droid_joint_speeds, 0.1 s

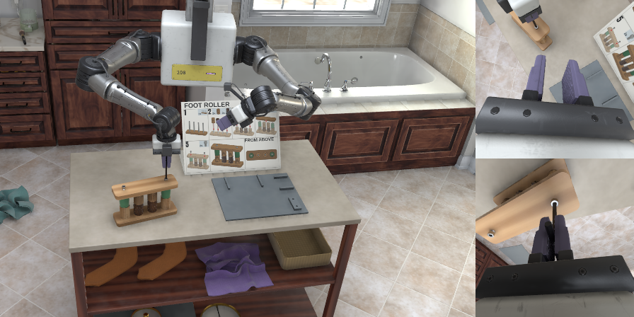R joints 95 28 -106 91 95 -76 -122, 559 -116 218, -1 0 -100, -7 100 0, 5. L joints 75 30 -56 85 114 -88 111, 554 78 381, -24 -69 -68, -85 49 -19, 26. Torso joints 387. Base. Camera 2155 -98 1281, -83 12 -54, 9 99 9

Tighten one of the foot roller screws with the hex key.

[0.26, -0.04, -0.28, 0.04, 0.23, 0.17, 2.19, 1.00, 0.06, -0.01, 0.02, -0.01, 0.03, -0.04, 0.05, 0.73, -0.040, 0.000, 0.000, 0.00]
